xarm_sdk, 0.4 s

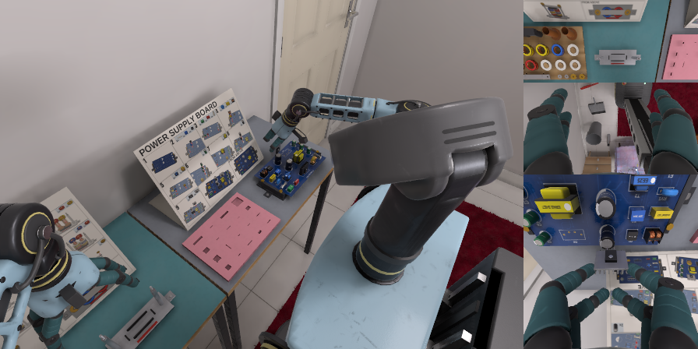R 521 -423 124, 42 1 -91, -1 100 1, 38, tips 19 -27 131, 19 28 131, -19 10 127, -19 -9 126. L 383 281 319, 0 0 -100, 0 -100 0, 112, tips 19 66 131, 19 -66 131, -19 -66 131, -19 66 131. Base. Camera 70 247 814, 41 -55 -73, -79 -61 2
right.set_servo_cartesian([520.9, -422.6, 123.6, 179.5, 25.0, -179.4])
right.set_gripper_position(292)
right.move_thumb(18.8, -26.7, 130.8)
right.move_index(18.6, 27.9, 131.1)
right.move_middle(-18.6, 9.6, 126.8)
right.move_ring(-18.6, -9.5, 126.4)
left.set_servo_cartesian([383.4, 281.0, 319.0, 179.9, 0.1, 0.0])
left.set_gripper_position(850)
left.move_thumb(18.6, 66.1, 131.0)
left.move_index(18.6, -66.1, 131.0)
left.move_middle(-18.6, -66.1, 131.0)
left.move_ring(-18.6, 66.1, 131.0)
base.move(0.0, 0.0, 0.0)

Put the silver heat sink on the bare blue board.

right.set_servo_cartesian([520.4, -495.5, 96.5, 179.8, 25.1, -179.4])
right.set_gripper_position(178)
right.move_thumb(18.8, -13.9, 127.9)
right.move_index(18.6, 8.5, 126.0)
right.move_middle(-18.6, 9.2, 126.8)
right.move_ring(-18.6, -8.7, 126.1)
left.set_servo_cartesian([383.4, 281.0, 319.1, 179.9, 0.1, 0.0])
base.move(0.1, -0.2, 0.0)
